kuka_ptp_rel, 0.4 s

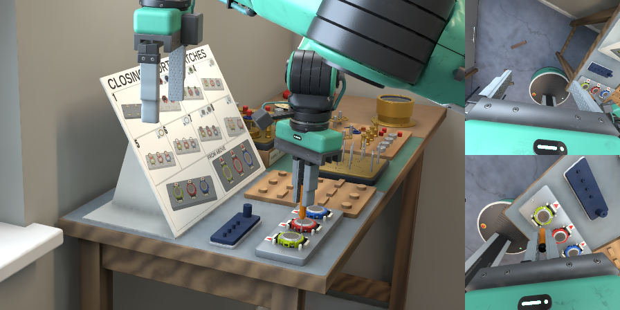R joints 97 29 -100 118 -88 81 -142, 465 -62 96, 0 0 -100, 76 -65 0, 11. L joints 117 37 -100 86 -69 97 -132, 629 217 309, 0 0 -100, 0 -100 0, 110. Torso joints 579. Base. Camera 373 1141 545, 17 -94 -30, -98 -19 4

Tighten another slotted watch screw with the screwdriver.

R: PTP_REL {A1 -0.26, A2 0.21, A3 -0.23, A4 0.11, A5 -0.39, A6 -0.20, A7 -0.06}
R: GRIP(0.0)
